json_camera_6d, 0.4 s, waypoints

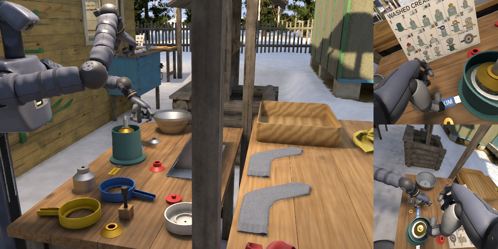R -282 -287 1432, -23 85 47, 66 -22 72, 27, tips 17 18 106, 16 76 107, 6 43 74, -10 40 66, -22 39 59. L -226 -7 1644, -4 100 -2, -99 -4 15, 27, tips 16 -17 106, 16 -76 107, 6 -43 74, -10 -40 66, -21 -39 60. Base. Camera 614, -1 -96 -29
{"right": {"position": [-0.282, -0.287, 1.432], "rotation": [-0.718, -0.478, 0.507, 0.657, -0.224, 0.720], "gripper": 0.027, "thumb": [0.017, 0.018, 0.106], "index": [0.016, 0.076, 0.107], "middle": [0.006, 0.043, 0.074], "ring": [-0.010, 0.040, 0.066], "little": [-0.022, 0.039, 0.059]}, "left": {"position": [-0.226, -0.007, 1.644], "rotation": [-0.150, -0.021, -0.988, -0.988, -0.038, 0.151], "gripper": 0.027, "thumb": [0.016, -0.017, 0.106], "index": [0.016, -0.076, 0.107], "middle": [0.006, -0.043, 0.074], "ring": [-0.010, -0.040, 0.066], "little": [-0.021, -0.039, 0.060]}, "base": [0.000, 0.000, 0.000]}

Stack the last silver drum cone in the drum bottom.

{"right": {"position": [-0.281, -0.287, 1.432], "rotation": [-0.718, -0.478, 0.507, 0.657, -0.224, 0.720], "gripper": 0.027, "thumb": [0.017, 0.018, 0.106], "index": [0.016, 0.076, 0.107], "middle": [0.006, 0.043, 0.075], "ring": [-0.010, 0.040, 0.066], "little": [-0.021, 0.039, 0.059]}, "left": {"position": [-0.180, 0.043, 1.765], "rotation": [0.299, -0.029, -0.954, -0.948, 0.100, -0.301], "gripper": 0.027, "thumb": [0.017, -0.017, 0.106], "index": [0.016, -0.076, 0.107], "middle": [0.006, -0.043, 0.074], "ring": [-0.010, -0.040, 0.066], "little": [-0.021, -0.039, 0.060]}, "base": [0.000, 0.000, 0.000]}
